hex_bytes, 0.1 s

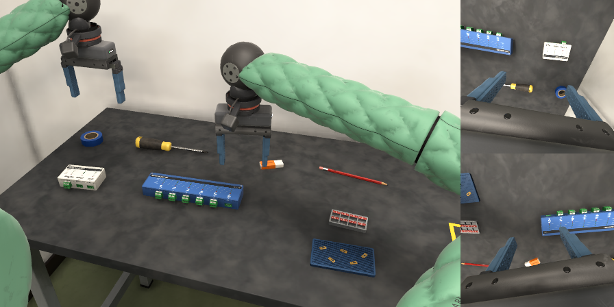R 22 485 712, 0 100 -1, -99 0 10, 80. L -310 392 846, 0 100 0, -96 0 29, 110. Camera 627, -1 55 83, 100 1 0

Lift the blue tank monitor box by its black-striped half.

7769218C58018047B845D7FF806804800800800000
